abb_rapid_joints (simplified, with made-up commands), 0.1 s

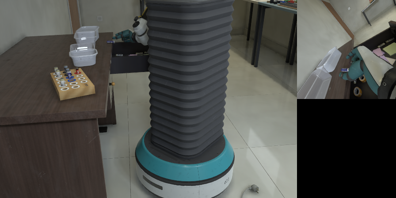R joints -52 26 112 122 98 27, 17 -503 775, 56 -81 -19, -82 -58 5, 37, tips 15 11 125, 14 82 125, 6 43 74, -10 40 66, -21 39 60. Torso joints 343. Base. Camera 1106 797 1141, -65 -63 -42, -68 73 -3
MoveAbsJ [-52.2,26.1,112.0,121.7,97.6,26.9], v10, fine, tool0;
g_MoveTo 36.8;
Set_thumb [15.1,11.1,124.6];
Set_index [14.5,82.4,125.5];
Set_middle [6.1,43.4,74.4];
Set_ring [-9.9,40.1,66.2];
Set_little [-21.4,38.6,60.0];
Set_torso [343.3];
Set_base [0.0,0.0,0.0];

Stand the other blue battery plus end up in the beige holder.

MoveAbsJ [-51.5,26.3,113.2,125.9,99.5,28.5], v200, fine, tool0;
g_MoveTo 37.0;
Set_thumb [15.0,11.0,124.6];
Set_index [14.6,82.1,125.3];
Set_middle [6.1,43.4,74.5];
Set_ring [-9.9,40.1,65.9];
Set_little [-21.1,38.6,60.1];
Set_base [-0.1,0.1,0.0];
